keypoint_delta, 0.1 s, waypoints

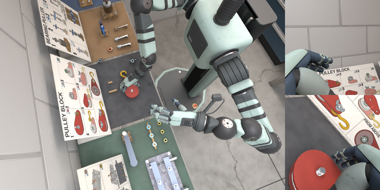R -61 927 330, 2 99 -11, -94 -2 -35, 81, tips 13 -11 103, 18 88 105, 3 89 106, -11 90 102. L 80 552 141, -55 52 66, 83 41 37, 81, tips 13 10 103, 18 -89 104, 3 -89 105, -11 -90 102. Base. Camera 957, 1 95 30, 100 -1 0

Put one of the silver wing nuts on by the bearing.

R499473500497499498506499500t499500500i500500500m500500500r500500500 L500500500500500500500500500 B500500500
